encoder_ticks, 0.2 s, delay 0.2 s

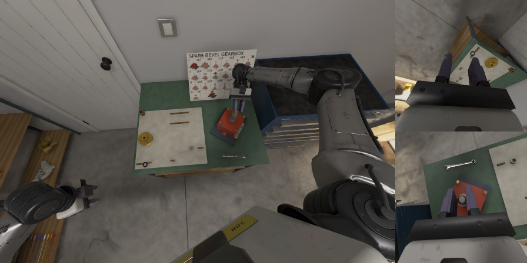R joints 74 57 -100 78 -57 98 -134, 430 -382 1040, -65 38 -65, 49 87 1, 21. L joints 41 71 -52 132 74 -93 -37, 360 330 1098, 0 0 -100, 100 -4 0, 36. Torso joints 584. Base. Head -28 68. Camera 210 -27 1627, 33 -18 -93, -47 -88 0
2887,2696,911,2934,1402,3165,525,21,2518,2857,1455,3547,2885,995,1623,36,584,0,0,2048,1725,2822

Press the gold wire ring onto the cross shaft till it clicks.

2847,2670,909,2890,1389,3142,492,13,2518,2857,1454,3547,2885,995,1623,36,584,0,0,2048,1727,2822
